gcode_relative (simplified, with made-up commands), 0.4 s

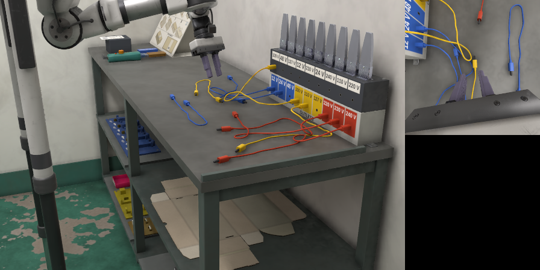R 737 110 91, 7 -43 -90, -99 -16 0, 28. Base. Camera 22 -1338 489, 39 85 -36, 91 -42 -1

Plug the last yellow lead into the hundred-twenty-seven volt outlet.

G91 G1 X-1.5 Y-6.0 Z-17.1 A-0.2 B0.1 C-3.8 S27.7
